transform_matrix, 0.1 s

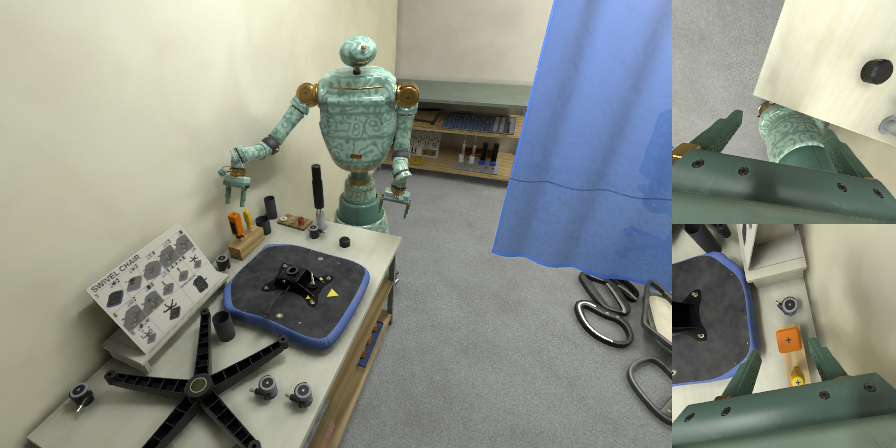R 553 -500 919, 41 -12 -90, -25 -97 2, 66. L 365 195 778, -1 -15 -99, -8 -98 15, 110. Base. Camera 1861 198 1745, -81 -15 -57, -15 99 -5
right matrix: 0.877 -0.253 0.409 0.553 -0.221 -0.967 -0.124 -0.500 0.427 0.018 -0.904 0.919; gripper: 0.066
left matrix: 0.997 -0.083 -0.009 0.365 -0.083 -0.985 -0.154 0.195 0.003 0.155 -0.988 0.778; gripper: 0.110
base: 0.000 0.000 0.000

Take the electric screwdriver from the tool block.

right matrix: 0.874 -0.253 0.414 0.549 -0.230 -0.967 -0.107 -0.508 0.428 -0.002 -0.904 0.910
left matrix: 0.997 -0.083 -0.010 0.365 -0.083 -0.985 -0.154 0.196 0.003 0.154 -0.988 0.778
